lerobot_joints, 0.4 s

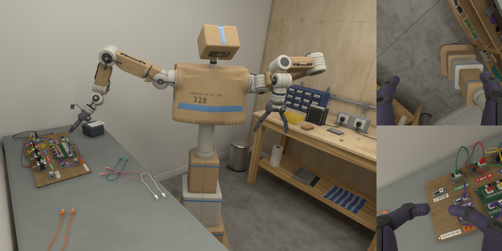R joints -4 118 -97 105 39 -22 -103, 120 -770 228, 42 -56 -71, -91 -27 -32, 25, tips 0 -22 130, 0 21 131. L joints 130 40 -104 124 -84 32 -99, 313 262 379, 0 0 -100, 0 -100 0, 126, tips 0 75 146, 0 -74 147. Torso joints 717. Base. Camera 1358 -193 814, -92 5 -38, 3 100 6
{"right_j1.pos": -4.2, "right_j2.pos": 117.7, "right_j3.pos": -97.3, "right_j4.pos": 104.8, "right_j5.pos": 38.7, "right_j6.pos": -22.1, "right_j7.pos": -102.7, "right_grip.pos": 20, "right_thumb_x.pos": 0.0, "right_thumb_y.pos": -21.5, "right_thumb_z.pos": 129.9, "right_index_x.pos": 0.0, "right_index_y.pos": 20.5, "right_index_z.pos": 130.5, "left_j1.pos": 129.8, "left_j2.pos": 40.3, "left_j3.pos": -104.4, "left_j4.pos": 123.5, "left_j5.pos": -83.5, "left_j6.pos": 31.5, "left_j7.pos": -98.7, "left_grip.pos": 100, "left_thumb_x.pos": 0.0, "left_thumb_y.pos": 74.6, "left_thumb_z.pos": 146.0, "left_index_x.pos": 0.0, "left_index_y.pos": -74.0, "left_index_z.pos": 146.6, "t1.pos": 717.1, "forward.pos": 0.0, "left.pos": 0.0, "turn_left.pos": 0.0}

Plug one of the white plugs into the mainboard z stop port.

{"right_j1.pos": -0.7, "right_j2.pos": 118.8, "right_j3.pos": -88.3, "right_j4.pos": 114.1, "right_j5.pos": 25.4, "right_j6.pos": -18.2, "right_j7.pos": -74.3, "right_grip.pos": 21, "right_thumb_x.pos": 0.0, "right_thumb_y.pos": -21.8, "right_thumb_z.pos": 129.8, "right_index_x.pos": 0.0, "right_index_y.pos": 21.2, "right_index_z.pos": 130.6, "left_j1.pos": 129.9, "left_j2.pos": 40.3, "left_j3.pos": -104.4, "left_j4.pos": 123.6, "left_j5.pos": -83.5, "left_j6.pos": 31.6, "left_j7.pos": -98.7, "left_grip.pos": 100, "left_thumb_x.pos": 0.0, "left_thumb_y.pos": 74.6, "left_thumb_z.pos": 146.0, "left_index_x.pos": 0.0, "left_index_y.pos": -74.0, "left_index_z.pos": 146.6, "t1.pos": 717.1, "forward.pos": 0.1, "left.pos": 0.0, "turn_left.pos": 0.0}
